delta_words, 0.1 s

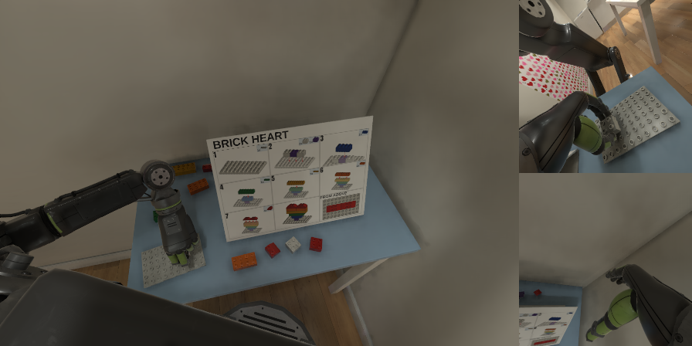R 249 103 442, 0 100 -1, 25 1 97, 96, tips 15 -12 123, 21 106 124, 4 106 125, -13 107 122, -28 104 102. L -205 615 200, 1 100 -2, -35 2 94, 27, tips 15 -25 124, 24 -67 125, 7 -67 125, -10 -43 56, -22 -41 51. Base. Camera 652, 0 80 60, 100 0 0

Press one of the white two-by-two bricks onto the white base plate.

R right 0 tipaway 0 L down 4 away 1 tipaway 0 close 15t501488497i498507498m500506498r500500500l500500500 B500500500
